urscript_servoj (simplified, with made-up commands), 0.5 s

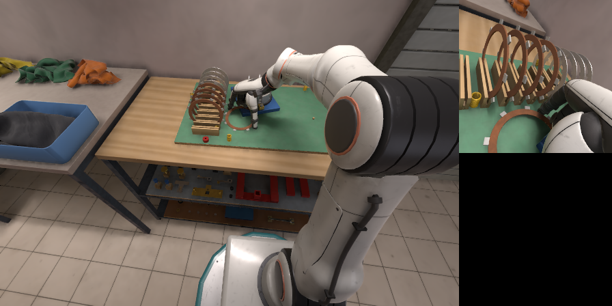R joints -4 13 101 27 54 -80, 634 167 797, -3 8 -100, 68 74 4, 91, tips 21 -10 177, 21 143 178, 9 61 92, -14 58 82, -31 58 74. Torso joints 253. Base. Head 5 52. Camera 17 164 1313, 62 6 -78, 9 -100 0
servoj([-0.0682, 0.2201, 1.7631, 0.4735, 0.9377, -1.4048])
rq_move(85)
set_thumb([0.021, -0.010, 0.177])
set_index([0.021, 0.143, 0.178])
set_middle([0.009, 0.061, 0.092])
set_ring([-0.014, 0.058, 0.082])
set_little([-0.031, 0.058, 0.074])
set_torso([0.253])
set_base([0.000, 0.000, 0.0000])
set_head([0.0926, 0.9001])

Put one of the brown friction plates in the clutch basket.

servoj([-0.0682, 0.2064, 1.7362, 0.4388, 0.9740, -1.3795])
rq_move(112)
set_thumb([0.022, 0.006, 0.180])
set_index([0.022, 0.130, 0.181])
set_middle([0.009, 0.063, 0.090])
set_ring([-0.015, 0.060, 0.080])
set_little([-0.031, 0.060, 0.072])
